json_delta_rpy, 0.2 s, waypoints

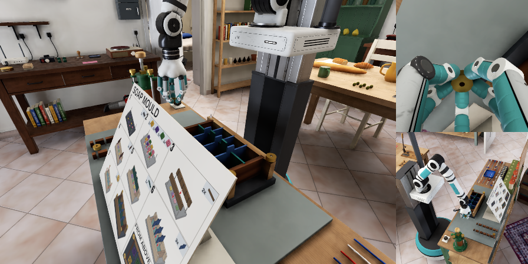R 496 -4 151, 0 -1 -100, 31 95 0, 20, tips 0 -18 145, 17 -5 145, 11 15 146, -11 15 146, -17 -6 146. Base. Camera 782 674 441, -43 -74 -52, -86 50 0

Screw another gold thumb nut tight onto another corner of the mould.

{"arm": {"position": {"x": -20.9, "y": 23.8, "z": 0.0}, "rotation": {"roll": 0.4, "pitch": 0.3, "yaw": 21.2}, "grip": 0.04, "thumb": {"thumb_x": 0.0, "thumb_y": 11.3, "thumb_z": -5.6}, "index": {"index_x": -15.3, "index_y": 5.2, "index_z": -8.7}, "middle": {"middle_x": -11.4, "middle_y": -14.2, "middle_z": -9.8}, "ring": {"ring_x": 9.6, "ring_y": -13.4, "ring_z": -8.8}, "little": {"little_x": 14.2, "little_y": 6.7, "little_z": -8.1}}, "base": {"forward": 0.2, "left": -0.1, "turn_left": 0.0}}
